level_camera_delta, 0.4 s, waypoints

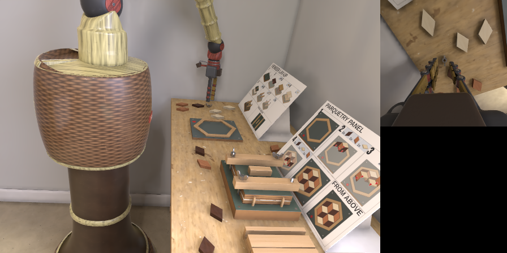R 155 498 1431, 1 100 0, -33 1 -95, 32. Base. Camera 556, 4 43 90, 100 -10 0

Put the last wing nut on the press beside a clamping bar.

R502519493 B500500500
